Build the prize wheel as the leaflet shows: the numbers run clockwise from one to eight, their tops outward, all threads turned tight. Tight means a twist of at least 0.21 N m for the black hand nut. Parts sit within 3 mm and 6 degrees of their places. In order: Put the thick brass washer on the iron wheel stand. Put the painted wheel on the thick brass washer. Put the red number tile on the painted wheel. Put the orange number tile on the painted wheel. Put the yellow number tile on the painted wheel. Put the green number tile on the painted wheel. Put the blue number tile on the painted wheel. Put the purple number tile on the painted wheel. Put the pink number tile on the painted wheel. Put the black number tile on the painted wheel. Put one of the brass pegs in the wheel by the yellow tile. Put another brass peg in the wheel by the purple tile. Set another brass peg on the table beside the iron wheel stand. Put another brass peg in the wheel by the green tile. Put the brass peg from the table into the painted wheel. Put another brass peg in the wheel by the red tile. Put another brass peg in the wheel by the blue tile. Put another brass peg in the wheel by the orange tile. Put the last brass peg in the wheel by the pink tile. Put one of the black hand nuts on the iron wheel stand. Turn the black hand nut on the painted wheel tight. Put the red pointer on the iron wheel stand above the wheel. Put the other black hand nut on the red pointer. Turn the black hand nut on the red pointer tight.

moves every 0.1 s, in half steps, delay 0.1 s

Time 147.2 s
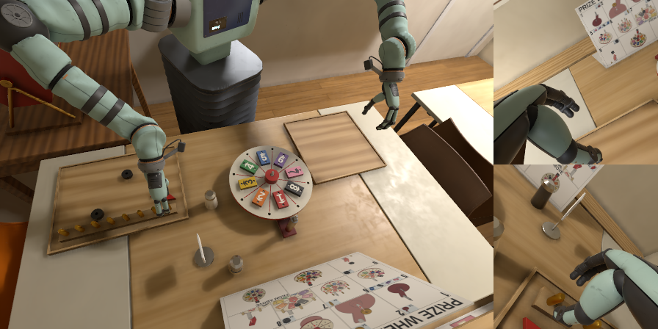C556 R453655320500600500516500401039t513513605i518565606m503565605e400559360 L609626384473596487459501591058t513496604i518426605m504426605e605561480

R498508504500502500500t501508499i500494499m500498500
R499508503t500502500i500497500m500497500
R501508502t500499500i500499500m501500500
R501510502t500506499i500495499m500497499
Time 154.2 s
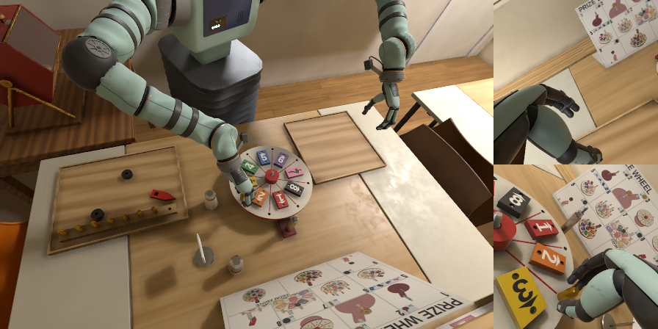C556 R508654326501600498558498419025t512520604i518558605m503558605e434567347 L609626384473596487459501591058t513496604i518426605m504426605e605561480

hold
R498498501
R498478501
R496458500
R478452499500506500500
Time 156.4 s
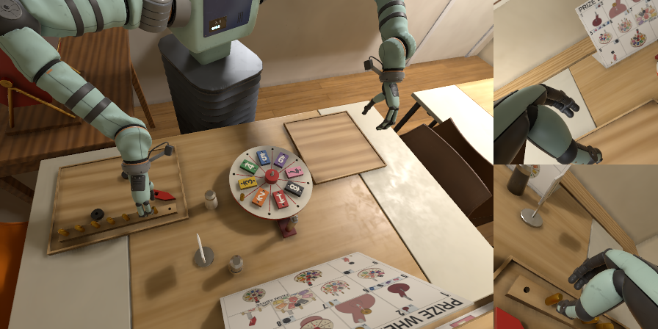C556 R443654317500600500507500400027t512520605i517559605m504559605e394558364 L609626384473596487459501591058t513496604i518426605m504426605e605561480

R499534503500516500500
R500538500500512500500
R500534500499506498500
R499520503
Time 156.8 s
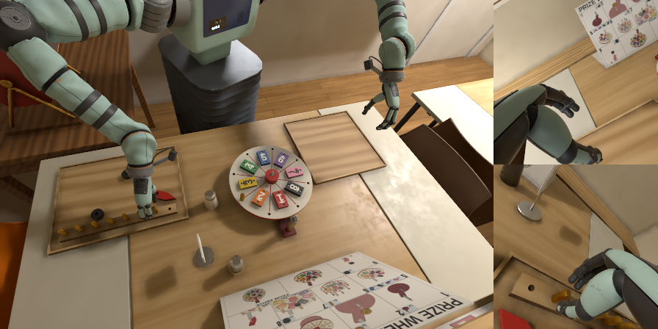C556 R444660317500600501499501400027t512520605i517559605m504559605e398561361 L609626384473596487459501591058t513496604i518426605m504426605e605561480

R499506503
hold
hold
Rt500505500i500499501m500497500
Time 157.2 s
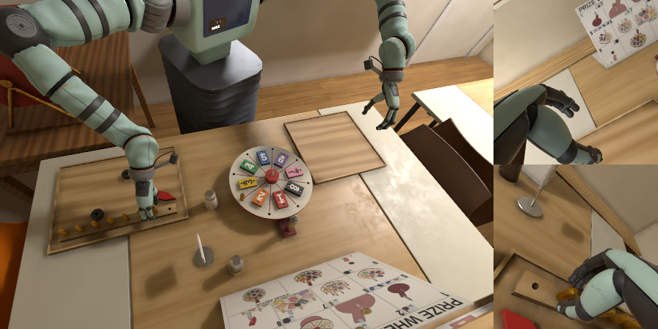C556 R444662317500600500498500400027t512520605i517559605m504559605e399563360 L609626384473596487459501591058t513496604i518426605m504426605e605561480

Rt500507500i500496501m500495500
Ri500496500m500495500
Rt500506500i500493500m500495500
Rt500506500i500493500m500495500
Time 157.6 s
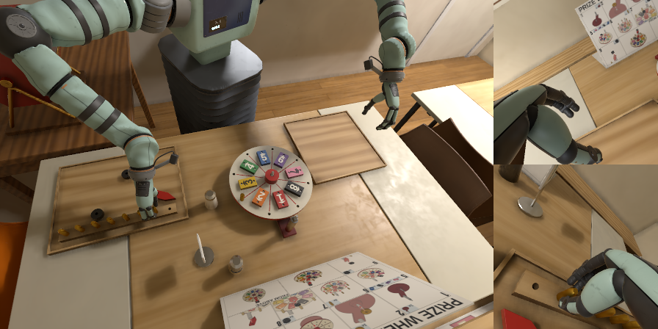C556 R444662317500600500498500400017t512526605i517555606m504554605e399563360 L609626384473596487459501591058t513496604i518426605m504426605e605561480

Rt500506500m500495500
Rt500506500i500493500m500495500
Rt500501499i500498499m500494499
Rt501506498i500496498m500499499
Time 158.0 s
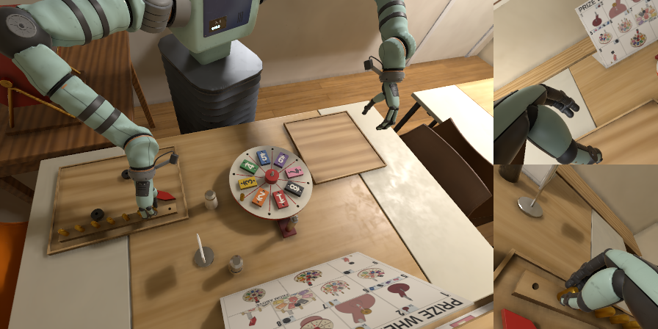C556 R444662317500600500498500400008t512529606i517549606m504550606e399563360 L609626384473596487459501591058t513496604i518426605m504426605e605561480

Rt501511496i500495497m500499498
Rt501515495i500493497m500498498
hold
Rt501512496
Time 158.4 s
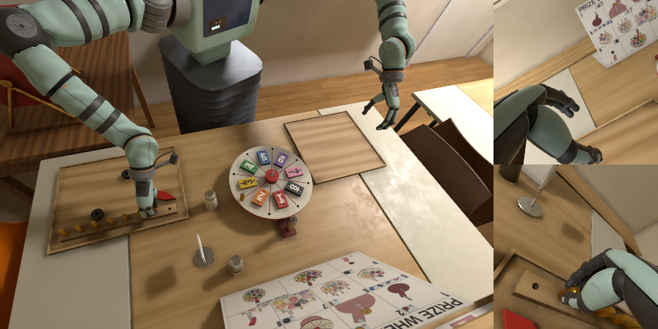C556 R444662317500600500498500400006t512531605i518549605m504550605e399563360 L609626384473596487459501591058t513496604i518426605m504426605e605561480

Ri499493498m500496498
hold
hold
R498488501
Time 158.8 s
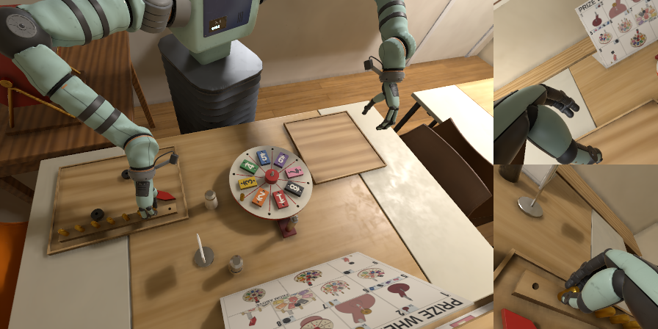C556 R444662317500600500498500400006t512531605i518549605m503550605e399563360 L609626384473596487459501591058t513496604i518426605m504426605e605561480

R499472503
R501460502
R501454502
R505448504
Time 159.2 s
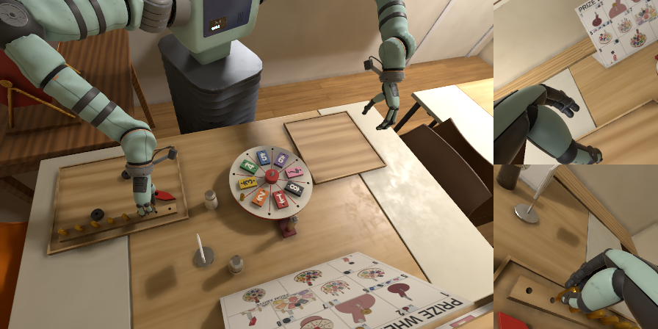C556 R444655317500600500498500400005t512531605i518549605m503550605e396560362 L609626384473596487459501591058t513496604i518426605m504426605e605561480

R511444507500498500500
R523440511500494500500
R537440517500492500500
R559454527500488500500
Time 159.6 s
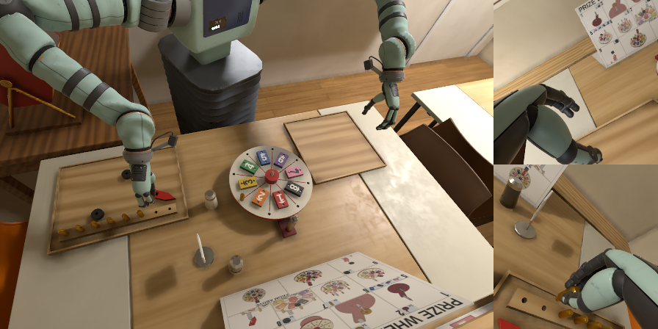C556 R448642319500600500501500400005t512531605i518549605m503550605e392555366 L609626384473596487459501591058t513496604i518426605m504426605e605561480

R579472536500484500500e530494477
R594490543499482498500e551498461
R604502546497480499500
R605508548499478498500
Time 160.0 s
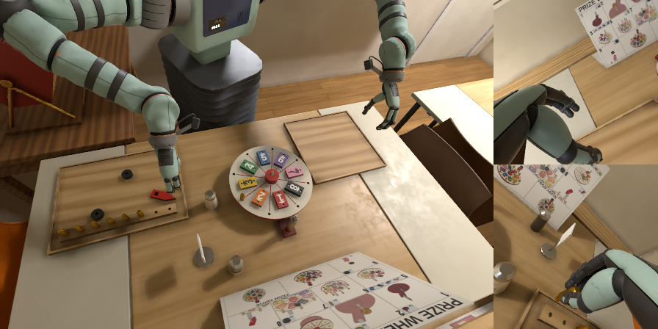C556 R466637327501600499513499401005t512531605i518549605m503550605e398554362 L609626384473596487459501591058t513496604i518426605m504426605e605561480

R605508548499478498500
R605508548499480498500
R605508548497480499500e593512464
R605508548497478499500e603512472
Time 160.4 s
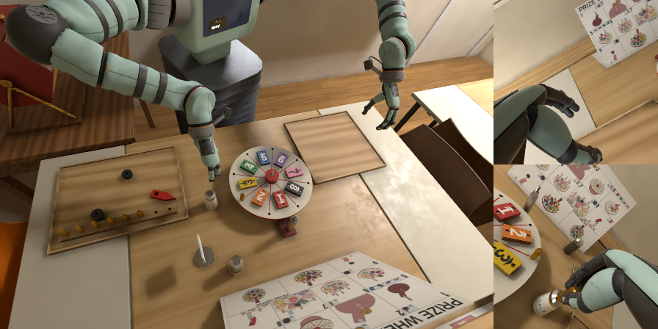C556 R489639337501600498529498404005t512531605i518549605m503550605e415558352 L609626384473596487459501591058t513496604i518426605m504426605e605561480

R605510548499478498500e598516480
R605508548499478498500e598518487
R603508549499478498500e597514494
R603508549497480499500e597518501
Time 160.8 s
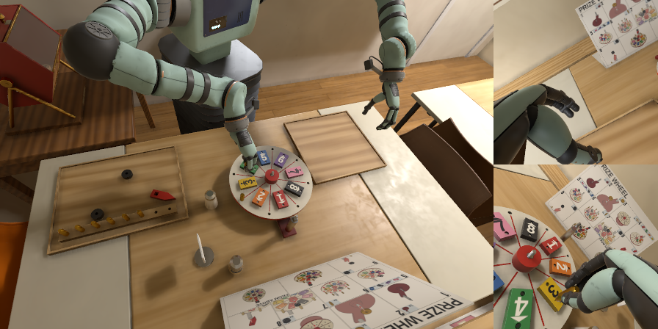C556 R513641347501600497544497410005t512531605i518549605m503550605e438561347 L609627384473596487459501591058t513496604i518426605m504426605e605561480

R605506548496480498500e595516510
R602508548498478497500e592518516
R601510546499478498500e585520520
R597514543499480498500e581524525
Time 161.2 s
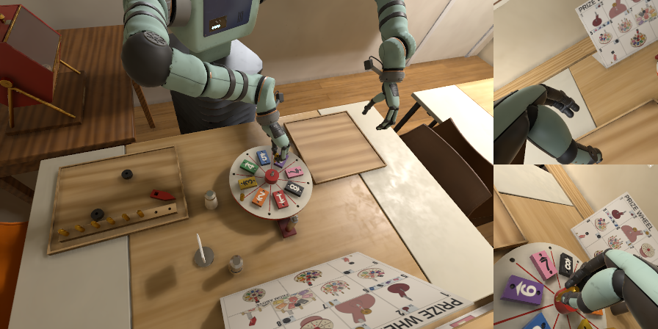C556 R536642358502600496558495418005t512531605i518549605m503550605e459564349 L609626384473596487459501591058t513496604i518426605m504426605e605561480

R588520540499482498500
R563530529499486498500
R537536517499492498500
R516526507
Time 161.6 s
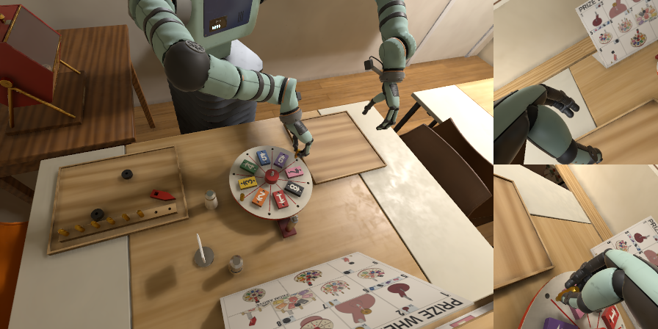C556 R553648365502600495567495426005t512531605i518549605m503550605e475570355 L609626384473596487459501591058t513496604i518426605m504426605e605561480

R503510501499498498500
hold
hold
hold
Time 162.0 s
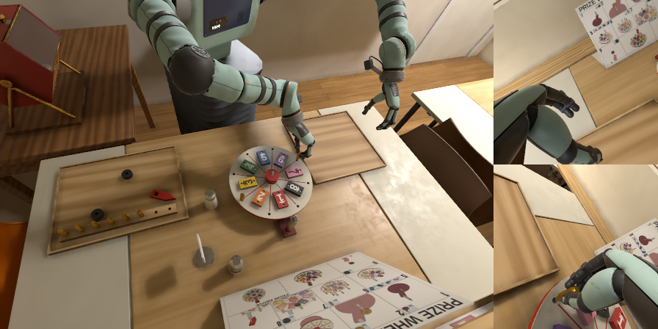C556 R554650366503600495568494427005t512531605i518549605m503550605e477573356 L609626384473596487459501591058t513496604i518426605m504426605e605561480

R498502501
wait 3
R496504500502500496500
R496508500504500495500
R496510500
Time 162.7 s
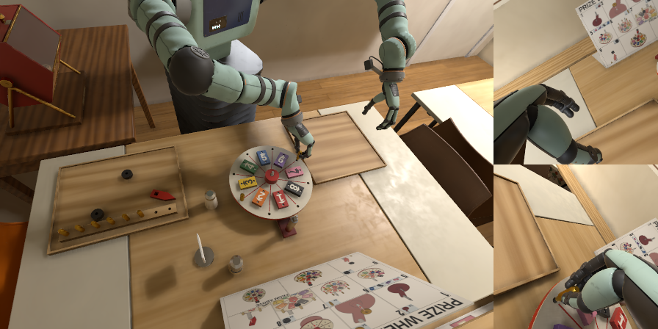C556 R554650366504600495568494427005t512531605i518549605m503550605e476574356 L609626384473596487459501591058t513496604i518426605m504426605e605561480

R497512499
R498518501
R498520501
R498514501
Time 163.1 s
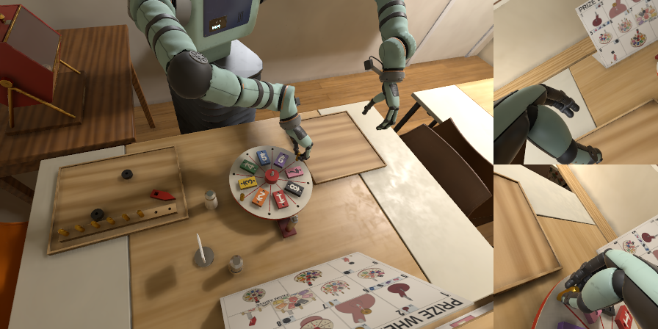C556 R554653366505600497568494427005t512531605i518549605m503550605e476576355 L609626384473596487459501591058t513496604i518426605m504426605e605561480

hold
hold
hold
Rt501506498i500496498m500498499
Rt500499500i500499500m500499500
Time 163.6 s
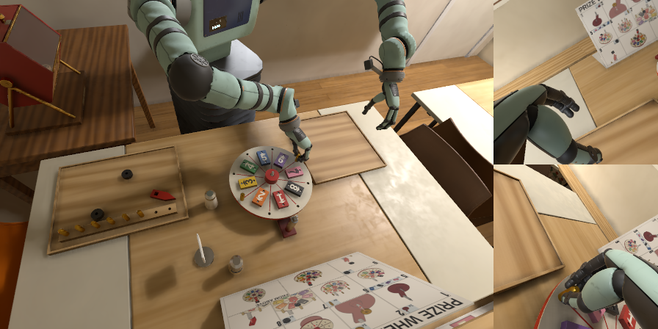C556 R554654366505600496568494427006t512531605i518549605m503550605e476577356 L609626384473596487459501591058t513496604i518426605m504426605e605561480

Ri500501500m500501500
Rt500499500i500502500m500502500
Rt500498500i500503500m500503500
Rt500497500i500503500m500503500
Rt500490500i500508500m500508500
